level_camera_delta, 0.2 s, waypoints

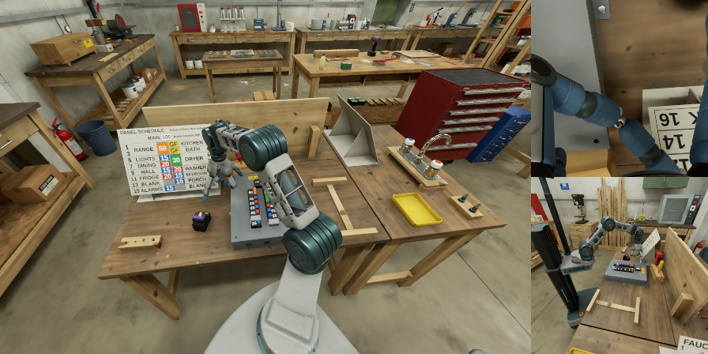R -185 640 632, -1 100 2, -74 -2 67, 6, tips 0 -13 127, 103 0 153, 0 13 127, -102 0 154. Base. Head -38 43. Camera 755, 0 68 73, 100 0 0

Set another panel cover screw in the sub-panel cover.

R530500550496498498494t500501499i500500500m500497498r500500500 B500500500
